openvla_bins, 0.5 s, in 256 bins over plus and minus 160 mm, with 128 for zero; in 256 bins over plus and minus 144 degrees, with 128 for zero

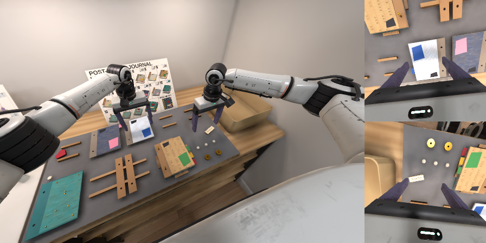R 114 17 602, -1 68 73, -91 30 -28, 113. L -217 14 610, 0 68 73, -92 29 -27, 113. Base. Camera 526, 0 -69 -73

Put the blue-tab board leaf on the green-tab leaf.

128 128 128 128 128 128 225 129 144 146 128 128 128 225 128 128 128
